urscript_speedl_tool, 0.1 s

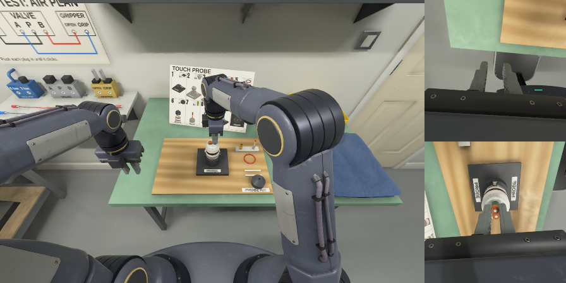R 10 510 457, 0 100 0, 5 0 -100, 13. L -258 492 306, 0 100 -1, 100 0 1, 25. Base. Head 0 49. Camera 683, 0 76 66, 100 0 0

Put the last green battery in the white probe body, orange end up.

speedl(in_tool([0.000, -0.001, 0.026, 0.00, 0.00, 0.00]), a=5) # right
rq_move(254) # right
speedl(in_tool([0.000, 0.000, 0.000, 0.00, 0.00, 0.00]), a=5) # left
rq_move(197) # left
set_base([0.000, 0.000, 0.00])
set_head([0.00, 0.00])
